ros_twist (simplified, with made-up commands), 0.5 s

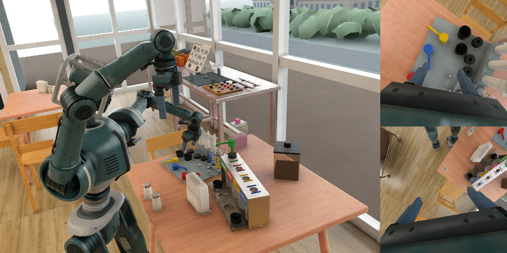R 406 -94 1466, 0 0 -100, 0 100 0, 110. L 196 610 970, -35 19 -92, 47 88 0, 69. Base. Camera 788 -996 1804, -31 87 -38, 95 30 -8

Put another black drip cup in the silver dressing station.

right_twist: {linear: {x: 0.000, y: 0.000, z: 0.000}, angular: {x: 0.00, y: 0.00, z: 0.00}}
right_gripper: {position: 0.110}
left_twist: {linear: {x: -0.082, y: 0.164, z: -0.115}, angular: {x: -0.01, y: 0.01, z: 0.54}}
left_gripper: {position: 0.069}
cmd_vel: {linear: {x: 0.000, y: 0.000}, angular: {z: 0.000}}
